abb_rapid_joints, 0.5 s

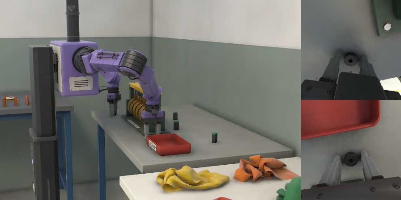R joints 107 73 42 130 -87 -74 -6, 349 -280 836, 0 0 -100, -100 7 0, 44. L joints 130 74 17 131 -87 -68 40, 339 312 836, 0 0 -100, -55 -83 0, 44. Torso joints 780. Base. Camera -384 -2103 1356, 36 92 -17, 93 -37 0
T_ROB_R: MoveAbsJ [107.1,73.2,42.0,130.2,-87.0,-74.4,-6.1], vmax, fine, tool0;
T_ROB_R: g_MoveTo 43.9;
T_ROB_L: MoveAbsJ [129.7,74.1,17.2,130.9,-87.1,-68.0,39.6], vmax, fine, tool0;
T_ROB_L: g_MoveTo 43.7;
Set_torso [779.9];
Set_base [0.0,0.0,0.0];

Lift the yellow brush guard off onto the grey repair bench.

T_ROB_R: MoveAbsJ [119.9,76.9,45.5,136.1,-70.3,-89.1,-2.3], vmax, fine, tool0;
T_ROB_R: g_MoveTo 35.9;
T_ROB_L: MoveAbsJ [146.1,79.1,17.2,135.4,-71.2,-85.0,42.8], vmax, fine, tool0;
T_ROB_L: g_MoveTo 29.7;
Set_torso [781.7];
